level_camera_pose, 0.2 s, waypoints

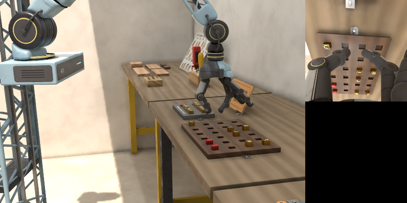R 219 341 1303, 0 100 0, 98 0 19, 26, tips 0 -26 176, 30 121 160, 0 23 178, -30 124 157. Camera 402, -1 23 97, 100 3 0
R555585576500600500598500519026t500500500i500500500m500500500r500500500

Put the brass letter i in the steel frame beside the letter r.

R559585563500600500598500519026i500503496
